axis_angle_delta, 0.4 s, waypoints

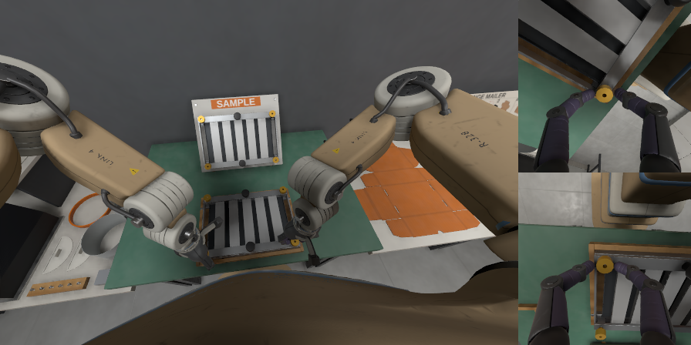R 216 -140 53, -1 0 -100, 0 100 0, 29, tips 0 -23 145, 0 22 146. L 217 136 53, 0 0 -100, -83 -56 0, 29, tips 0 23 146, 0 -23 146. Base. Camera 89 -10 606, 58 -8 -81, -14 -99 0

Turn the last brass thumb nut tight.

right position: -0.1 0.0 0.1; gripper: 3.7; thumb: 0.0 -0.4 0.0; index: 0.0 0.4 0.0
left position: 0.0 0.0 0.1; rotation: -0.09 0.22 -0.97 0.1; gripper: 3.7; thumb: 0.0 0.4 0.0; index: 0.0 -0.4 0.0
base: 0.0 0.0 0.0
